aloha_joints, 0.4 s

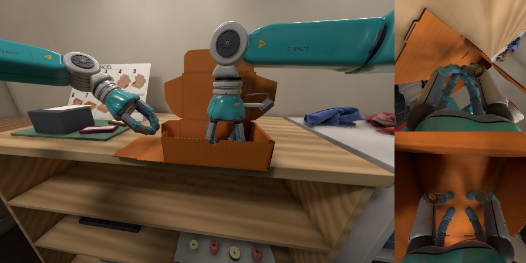R joints 82 25 -66 85 -100 94 121, 468 -29 15, 0 0 -100, -69 72 0, 34, tips 0 -24 123, 23 0 123, 0 24 123, -23 0 123. L joints 69 64 -68 94 -52 51 23, 503 158 49, 1 -75 -66, 100 -3 6, 4, tips 0 9 123, 9 0 124, 0 -9 123, -9 0 123. Torso joints 331. Base. Camera 170 8 162, 94 8 -33, 9 -100 0
[1.203, 1.110, -1.184, 1.643, -0.915, 0.898, 0.405, 0.03, 0.000, 0.009, 0.123, 0.009, 0.000, 0.124, 0.000, -0.009, 0.123, -0.009, 0.000, 0.123, 1.437, 0.432, -1.159, 1.488, -1.740, 1.635, 2.112, 0.27, 0.000, -0.024, 0.123, 0.023, 0.000, 0.123, 0.000, 0.024, 0.123, -0.023, 0.000, 0.123, 0.331, 0.000, 0.000, 0.000]

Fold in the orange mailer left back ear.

[1.242, 0.858, -1.122, 1.088, -0.790, 1.171, 0.155, 0.03, 0.000, 0.008, 0.123, 0.008, 0.000, 0.123, 0.000, -0.009, 0.124, -0.009, 0.000, 0.123, 1.424, 0.427, -1.169, 1.478, -1.746, 1.625, 2.105, 0.30, 0.000, -0.025, 0.124, 0.025, 0.000, 0.124, 0.000, 0.026, 0.125, -0.027, 0.000, 0.125, 0.330, 0.000, 0.000, 0.000]
